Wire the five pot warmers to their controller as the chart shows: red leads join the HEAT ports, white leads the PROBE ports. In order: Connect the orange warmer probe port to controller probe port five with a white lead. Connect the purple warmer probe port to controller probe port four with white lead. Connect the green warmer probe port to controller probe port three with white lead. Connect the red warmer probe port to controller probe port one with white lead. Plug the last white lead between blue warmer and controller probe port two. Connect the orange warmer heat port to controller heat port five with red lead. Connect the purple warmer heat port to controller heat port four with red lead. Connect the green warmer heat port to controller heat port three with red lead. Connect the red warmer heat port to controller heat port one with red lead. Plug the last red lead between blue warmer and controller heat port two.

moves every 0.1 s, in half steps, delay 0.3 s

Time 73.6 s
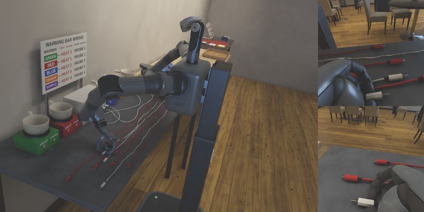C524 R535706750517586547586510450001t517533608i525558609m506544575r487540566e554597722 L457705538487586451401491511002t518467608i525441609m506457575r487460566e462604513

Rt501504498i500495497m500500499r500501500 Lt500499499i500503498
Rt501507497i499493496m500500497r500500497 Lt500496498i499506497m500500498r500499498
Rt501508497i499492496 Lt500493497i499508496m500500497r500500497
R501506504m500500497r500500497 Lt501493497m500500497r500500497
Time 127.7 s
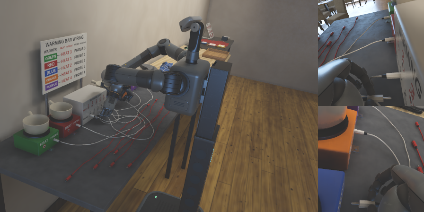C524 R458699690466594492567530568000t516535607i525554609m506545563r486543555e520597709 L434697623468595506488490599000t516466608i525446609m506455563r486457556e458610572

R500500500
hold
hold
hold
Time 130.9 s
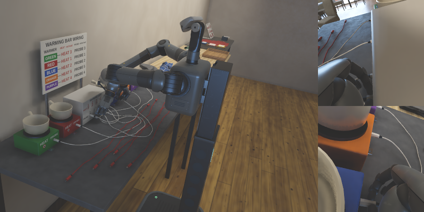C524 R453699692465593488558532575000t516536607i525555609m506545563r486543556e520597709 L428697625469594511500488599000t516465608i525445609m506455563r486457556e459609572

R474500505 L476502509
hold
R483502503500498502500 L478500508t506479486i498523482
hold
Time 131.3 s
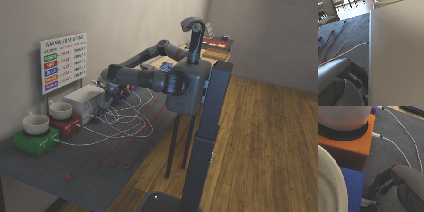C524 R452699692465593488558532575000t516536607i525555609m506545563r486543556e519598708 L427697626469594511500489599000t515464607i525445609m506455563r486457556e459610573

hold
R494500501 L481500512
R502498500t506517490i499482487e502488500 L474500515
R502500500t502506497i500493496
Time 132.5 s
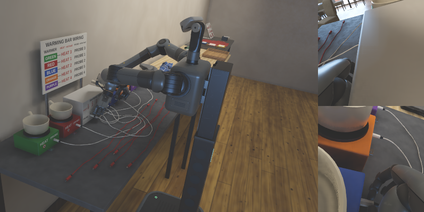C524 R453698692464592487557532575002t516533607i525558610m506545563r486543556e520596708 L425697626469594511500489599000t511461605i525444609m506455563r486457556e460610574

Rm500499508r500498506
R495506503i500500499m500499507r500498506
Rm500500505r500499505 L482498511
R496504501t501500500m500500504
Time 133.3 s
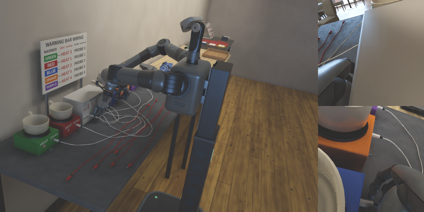C524 R453698692464592488557532575003t517532607i525561609m506544574r487540566e520596708 L425697626469594511500489599000t511461605i525444609m506455563r486457556e459610574

R542504484502510509500i500503500
R535504487503508507500
R524504491503506505500
R511504498
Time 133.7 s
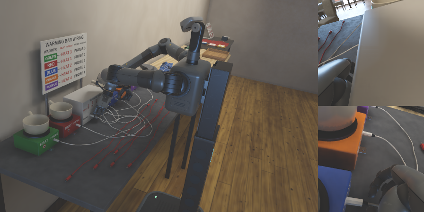C524 R461698689457590492560534573008t517529607i525564609m506544575r487540566e523594711 L425697626469594511500489599000t511461605i525444609m506455563r486457556e459610574

hold
hold
hold
hold
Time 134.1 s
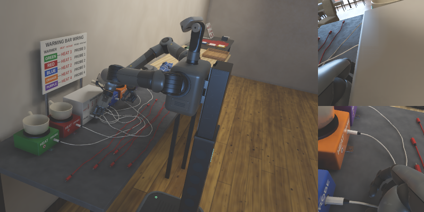C524 R465698687455589495561535571009t517528607i526564609m506544575r487540566e525593711 L425697626469594511500489599000t511461605i525444609m506455563r486457556e459610574

R495506503
R493508507
R493508507
hold
R495504503
hold
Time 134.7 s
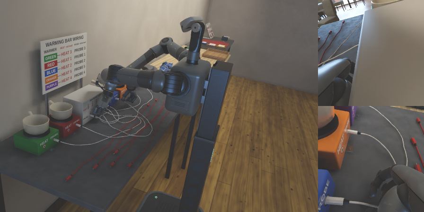C524 R465699688455589495561535572009t517528607i526564609m506544575r487540566e524594711 L425697626469594511500489599000t511461605i525444609m506455563r486457556e459610574

hold
L487500505
L494502499t509482489i498522483
L497502495500500500500t505491496i499512493
L498502498t499500500i500500501
Lt500501500i500499500
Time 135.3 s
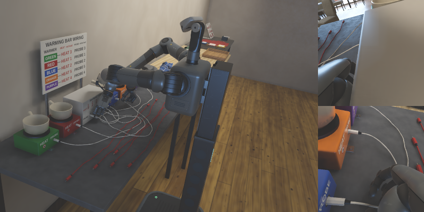C524 R464699688455589495561535571009t517528607i526564609m506544575r487540566e524594711 L425697626468594511500489599000t511462605i525445609m506455563r486457556e459610574

R498500500 L496504499t500501500i500498500
R498500500 Lt501501499i500498499
Lt500503500i500497500
Lt501503500i501496500
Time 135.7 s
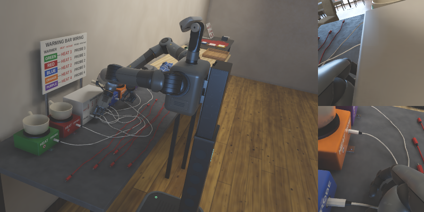C524 R464699688455589495561535571009t517528607i526564609m506544575r487540566e524594711 L425697626468594511500488599000t510464606i525443610m506455563r486457556e459610573

Lt501504500i501496501
Li501495501
R500500500 L498502500
L507502497502500502500t500503501
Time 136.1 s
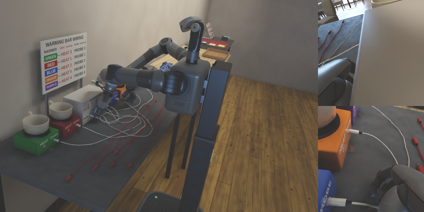C524 R464699688455589495561535571009t517528607i526564609m506544575r487540566e524594711 L425697626468594511500489599001t511466604i525442608m506455563r486457556e459610573

L518502491501500504500t499504502i500495502
L531504486501500504500
L544504483503502507500t499505501i501493502m500500501
L546502483502502509500t502507502i500493501m500501505r500501505
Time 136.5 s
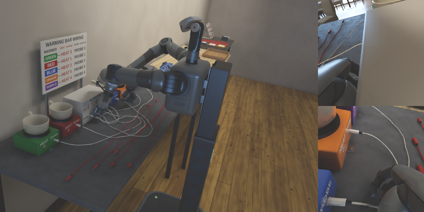C524 R464699688455589494561535571009t517528607i526564609m506544575r487540566e524594711 L427697625467594512501488599003t512467605i525440609m506455563r486457556e458609572

L544500485502500509500t504502501i500496499m500502507r500503506
L535500489503500507500t504500501m500502507r500502507
L528500492501500504500t503498501i500502499m500500506r500501505
L518500493i500503500m500499505r500500504
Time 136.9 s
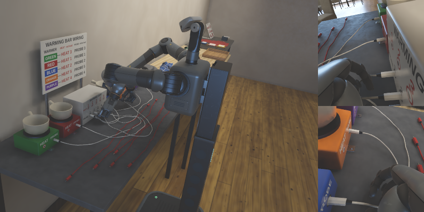C524 R464699688455589494561535571009t517528607i526564609m506544575r487540566e524594711 L436697622461591514502486599012t513473607i526432610m506456568r487459560e457607569

L507500497500500502500t502500500
Lt501500500i500502500
hold
hold
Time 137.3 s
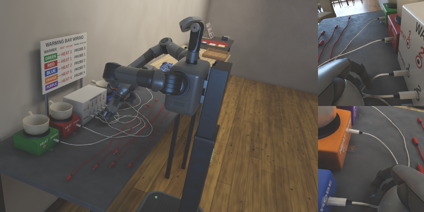C524 R464699688455589494561535571009t517528607i526564609m506544575r487540566e524594711 L440697620459590515503485599009t516471608i526435609m506456574r487460566e457606568

R504492501 L502490498
R508480502 L507474495
R516468503 L511460484500498500500
R527460506 L513452466500494500500
R532464503502508498500 L511454445500484500500
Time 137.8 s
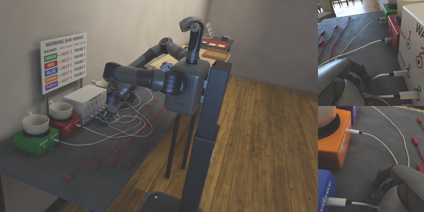C524 R465698688456589494561535571009t517528607i526564609m506544575r487540566e525593712 L440696620459590515503485599009t517471608i526436609m506456575r487460566e457604567

R528474502505520497500 L509460424498474500500
R523484499505528495500 L504468411496468501500
R521488498505532495500 L501474404496466501500
R521492498505532495500 L500478402498464502500
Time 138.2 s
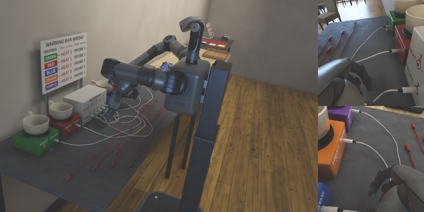C524 R470690689456590498564534569009t517528607i526564609m506544575r487540566e531588714 L443686611457590511495485599009t517471608i526436609m506456575r487460566e454598557

R523492499505530495500 L500482402498464502500
R525492499505530495500e489498494 L498488402496466501500
R525494499505532495500e489498494 L494492401496466501500
R522498500505532495500 L490498400496464499500
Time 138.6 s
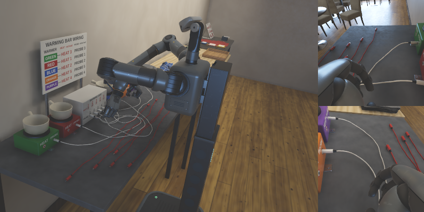C524 R476687689461591513581528551009t517528607i526564609m506544575r487540566e529589713 L443680587455589497467486593009t517471608i526436609m506456575r487460566e454594540

R524500501507532495500 L486504399496464499500
R525498499507530495500 L481506402498466502500
R525498499505530495500 L481508402498466502500
R524500501505532495500 L481508402496464501500
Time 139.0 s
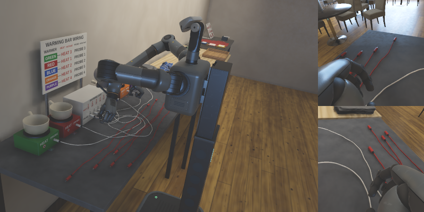C524 R482687690469591526592523531009t517528607i526564609m506544575r487540566e527589712 L441679564457589483444488582009t517471608i526436609m506456575r487460566e458592523

R522504500505532495500 L481508404496466501500
R522506500506530493500 L481510404498466502500
R522506500505530495500 L481510402498466502500
R524506501505532495500 L482510400498466502500e528496463
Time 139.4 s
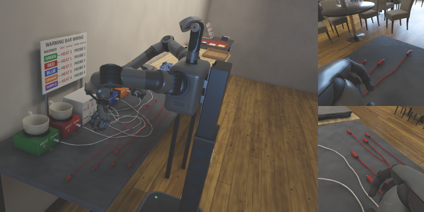C524 R487686690478591535597519512009t517528607i526564609m506544575r487540566e526591712 L438681545462588472426489567009t517471608i526436609m506456575r487460566e465592510

R524506503505532495500 L481512402497466504500e524496470
R522508502505530495500 L483514405497466504500
R520512502505530495500 L484520407498468502500
R520514502507532495500 L485524413498470502500
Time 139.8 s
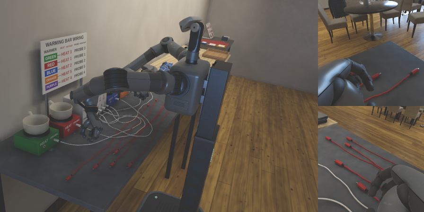C524 R492687691491590543598515489009t517528607i526564609m506544575r487540566e526593712 L434683523469587461412489545009t517471608i526436609m506456575r487460566e471591501

R520512502507532495500 L487526424498472502500
R520514502505530495500 L492524437498480502500
R520516502505530495500e502508502 L496522448498490502500
R518514504503524496500 L498518461500496500500
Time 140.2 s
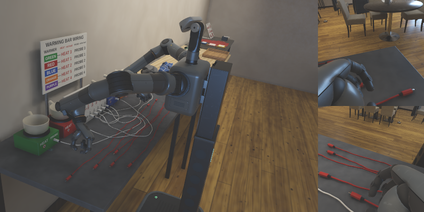C524 R498690691507587548592512464009t517528607i526564609m506544575r487540566e527597713 L431688500480586453403489520009t517471608i526436609m506456575r487460566e474594497

R518514502 L498514471
R514510501500502500500 L499510484
L499502494
hold
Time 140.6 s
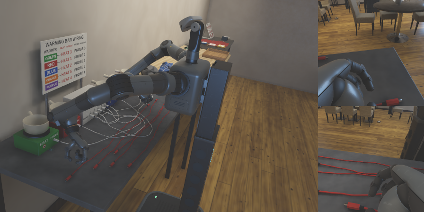C524 R502693692518586548586511450009t517528607i526564609m506544575r487540566e527598714 L431692492483586451402489515009t517471608i526436609m506456575r487460566e474596497

R500500500500500500500
hold
L500500500
hold
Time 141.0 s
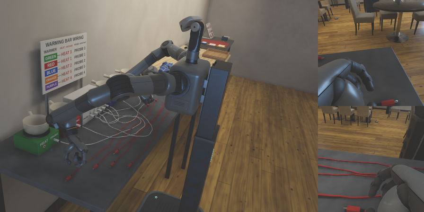C524 R503694691518586548586511449009t517528607i526564609m506544575r487540566e528599714 L431693490482585451402489515009t517471608i526436609m506456575r487460566e474596496

R502498498
R505496497
hold
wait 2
R504510511 L498510491
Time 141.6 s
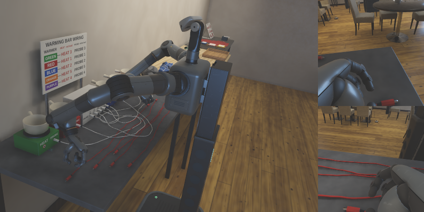C524 R504693691518586548586511450009t517528607i526564609m506544575r487540566e528598714 L430693490482585451402489515009t517471608i526436609m506456575r487460566e474596496

R508520520 L496520481500498500500
R511532525 L497532473500496500500
R511538525 L497538473
R508538520 L496540479500498500500
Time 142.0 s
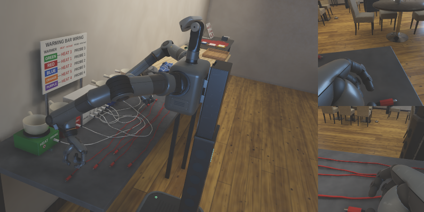C524 R505696694518586548586511450009t517528607i526564609m506544575r487540566e529599714 L430696487483585451402489514009t517471608i526436609m506456575r487460566e474598497

R505536513 L498536487
R503530507 L499528494
R502520502 L500520498
R502510500 L500512498
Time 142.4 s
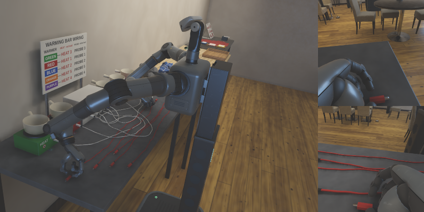C524 R507705698518586548586511449009t517528607i526564609m506544575r487540566e529603714 L429704483484585451401489513009t517471608i526436609m506456575r487460566e472603499

Rt500505500i500495500 Lt500496500i499505500
hold
Li499505500
Ri500495500 L498510500t500498500i499506500
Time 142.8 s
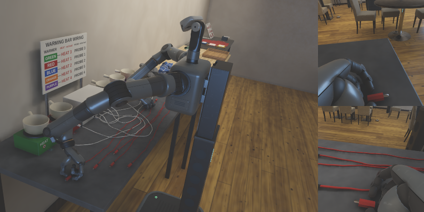C524 R507706698518586547586510449008t517529607i525563609m506544575r487539565e528604714 L430705483484586452401489512008t517471608i525437609m506456575r487460565e471604499

Rt500501500 Li499506500
Rt500497500i500495500 Lt500501500i500502499
Rt500501499i500497498 Lt501496499i500505497m500500499r500499500
Rt501505498i500494497m500500497r500501499 Lt501493497i499508495m500500497r500499498
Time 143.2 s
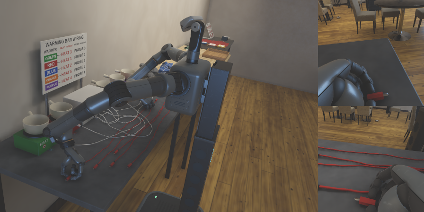C524 R507706698518586547585510449002t517533607i525559609m506544575r487539565e529604714 L430705483485586452401489512002t517468608i525444610m506456575r487460565e471604499

Rt501509497i499493496r500500497 Lt501491497r500500497
Rm500500497 Li499508496m500500497r500500497
R498502502m500500497r500500497 L496504499m500500497r500500497
R498492502m500500497r500500497 L496494499m500500497r500500497
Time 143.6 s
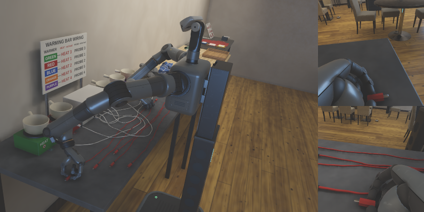C524 R507706697518587547586510449000t517533607i525556608m506544572r487540564e529604714 L430705483485586452401489513001t517468607i525445609m506456572r487460564e471604499

R498482502m500500497r500500497 L496484499m500500497r500500497
R500478502t502506498m500500497r500500497 L498478500m500500497r500500497
R500474500t502504499i500496499m500500497 L502474500t502495498i500505497m500500497
R501470496t502503499i500497499m500500497r500501499 L504470503i500504498m500500497r500499499
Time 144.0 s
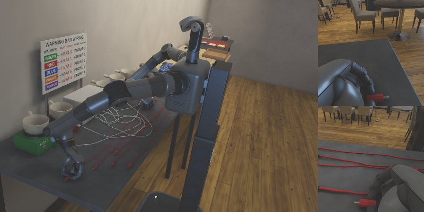C524 R507704698518586548586511450000t516534607i525556608m506544569r487540560e529603715 L429704483484586451401489513000t516467608i525446609m506456569r487460560e472603498

R499468494t501503499m500501498r500502499 L503468505
R497466493r500502500 L503466507r500498500
R497472493 L501472506m500500501r500499500
L502486502
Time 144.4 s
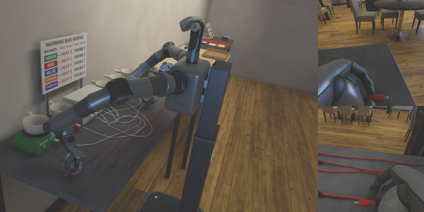C524 R506697697517586548586511450000t517534607i525556609m506544565r487541558e531600716 L430696484484586451401489513001t516467608i525445609m506456565r487459558e474599496

R500498500
L500500500
R500500500
R498496502500498500500t502506498i500494497m500500501 L502498509t502493497i500507496r500500501
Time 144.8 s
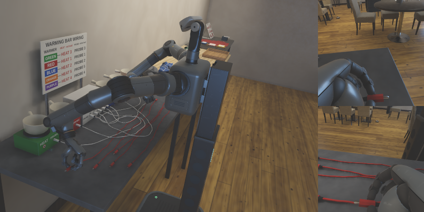C524 R506694696517586548586511450001t516534607i525556609m506545565r487542558e532598716 L430693484484586451401489513001t516467608i525445609m506456566r487458558e475597495

R493490505t502510496i499491495 L505492524t502489495i499511493
R490486508500492500500t502512495i499489494m500500499r500500499 L510484541500502500500t502487495i499512493m500500499r500500499
R490486508500482500500t503512495r500501499 L515480558500506500500m500500498
R488488508498476500500r500501498 L518476571502512500500r500499498
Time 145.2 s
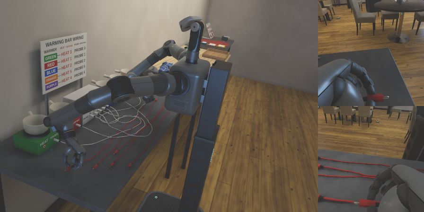C524 R505693697517586549586511450000t516534607i525556609m506545566r487542558e532597716 L430693487484586451401489513000t516467608i525446609m506456566r487458559e475597496

R486488507498476498500m500500499 L520470582504520501500t504488494
R488490510498476498500i499489493 L523468586506526499500t504487493i499513491e498474508
R488492510498476500500e491486494 L524468593506528499500t505484492i499515490m500499499e496478511
R485494511498476500500 L525472595506528499500t505482491i499517488e491488513
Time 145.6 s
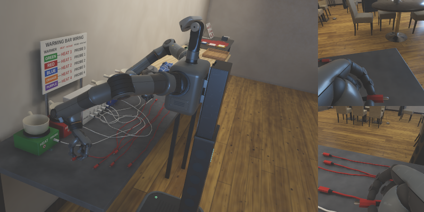C524 R502690699510586550593510464000t516535607i525556609m506545564r486543557e531596715 L434687502479586454403488522000t515466608i525446610m506456564r486457557e476594495

R483496511500474500500 L525476595506528499500t506480489i499519486
R486498509500474498500 L523480595506526499500t506478487i498520484
R486498509498476498500 L525486597506528499500t507476485i498522482
R485500511498476500500 L525490599504528499500
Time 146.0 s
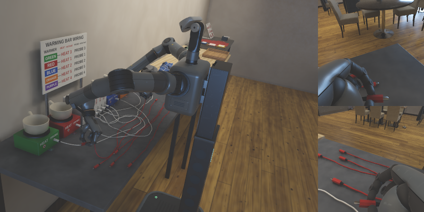C524 R498689701500587550598509485000t516535607i525556609m506545564r486543556e529593714 L439681526468588465412486544000t515466608i525446609m506455563r486457557e474590498

R485502511498476500500 L525492599504528499500t508480489i499519486r500500499
R485502511498476500500 L525494597506528499500t508484492i499515489e464502554
R485504511498476500500 L525496597508528500500t508486494i499513491e466500558
R485504511500476500500 L523496597508528500500t508486493i499514490e467502561
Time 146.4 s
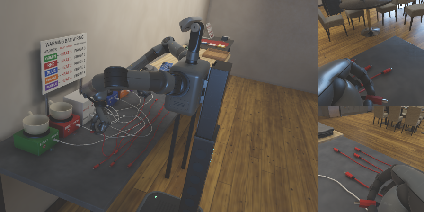C524 R495689704492588547600508503000t516535607i525556609m506545564r486543556e528592713 L444678548462590476423484562000t512465607i524447609m506455563r486457556e467591507

R485504511500474500500 L525496597506528499500
R485506511498474500500 L525494597506528501500
R485506511498476498500 L525494597506528501500t508483491i499516488
R485504511498476498500 L523494597506528499500t509480489i499518486
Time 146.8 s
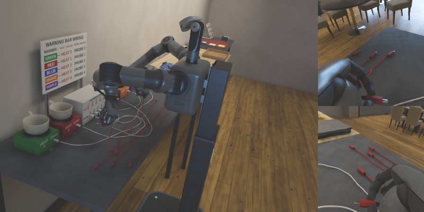C524 R492690706484588544598508520000t516535607i525556609m506545564r486543556e528591713 L449678567459590487436481575000t513466607i525447609m506455563r486457556e459591521

R486506509498476500500 L523494597506528499500t508484492i499515489
R486506509498476500500 L523496599506528499500t508489495i499511493m500500499
R486506509500476500500 L523496599508530500500
R485506511498476500500 L525494597508530500500t508487494i499512492e501496576
